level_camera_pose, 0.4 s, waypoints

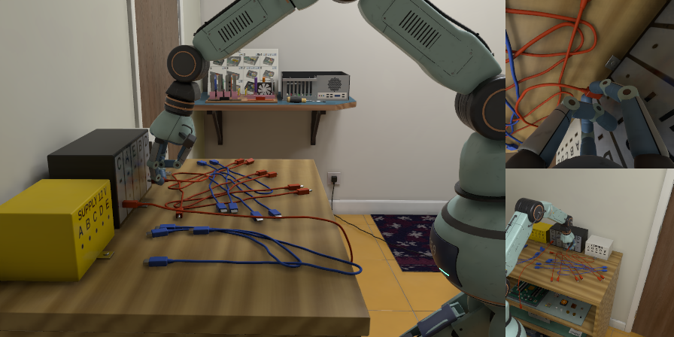R -196 295 1003, -27 96 0, -96 -27 1, 18, tips 0 28 101, 12 2 143, -12 1 143. Base. Camera 1160, 0 26 96, 100 1 0
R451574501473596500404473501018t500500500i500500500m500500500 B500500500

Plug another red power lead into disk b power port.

R449574501472596503404472501003t500500502i481499490m518500491
